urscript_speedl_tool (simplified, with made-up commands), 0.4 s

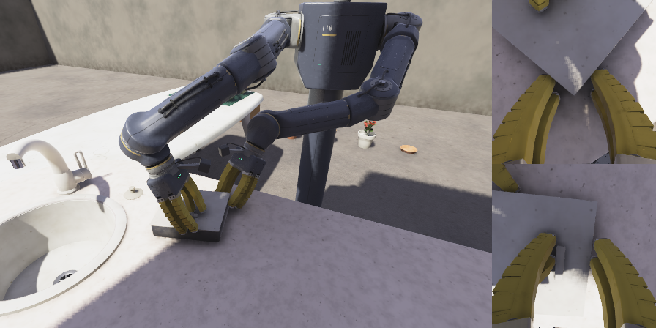R -128 449 490, 36 93 -4, -13 1 -99, 49. L -51 477 606, -45 82 -35, -61 0 79, 45. Camera 498, 0 50 86, 100 -1 0

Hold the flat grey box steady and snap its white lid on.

right: speedl(in_tool([0.017, 0.002, -0.042, 0.20, 0.01, 0.09]), a=5)
right: rq_move(153)
left: speedl(in_tool([-0.005, -0.001, -0.002, -0.01, 0.00, 0.00]), a=5)
left: rq_move(118)
